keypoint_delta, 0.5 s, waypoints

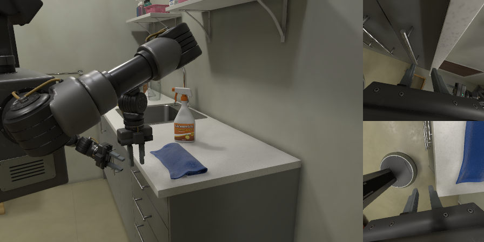R -161 398 942, 0 100 0, 88 -1 47, 26. L -279 523 1212, 86 26 -43, 24 -96 -11, 40. Base. Camera 1392, 0 26 97, 100 2 0

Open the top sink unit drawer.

R500500500 L505559504517485545517486521 B500500500
